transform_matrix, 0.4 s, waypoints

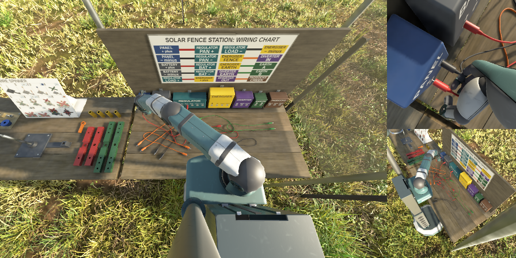R 563 573 70, 27 76 -59, 0 -61 -79, 8, tips 18 31 107, 18 64 108, 6 43 74. Base. Head 0 64. Camera 2 174 899, 44 0 -90, 0 -100 0
matrix: 0.963 0.001 0.271 0.563 -0.215 -0.608 0.764 0.573 0.165 -0.794 -0.585 0.070; gripper: 0.008; thumb: 0.018 0.031 0.107; index: 0.018 0.064 0.108; middle: 0.006 0.043 0.074
base: 0.000 0.000 0.000
head: 0.001 1.116

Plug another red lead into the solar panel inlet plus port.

matrix: 0.962 0.001 0.271 0.563 -0.215 -0.608 0.765 0.573 0.165 -0.794 -0.585 0.068; gripper: 0.000; thumb: 0.017 0.034 0.107; index: 0.018 0.054 0.108
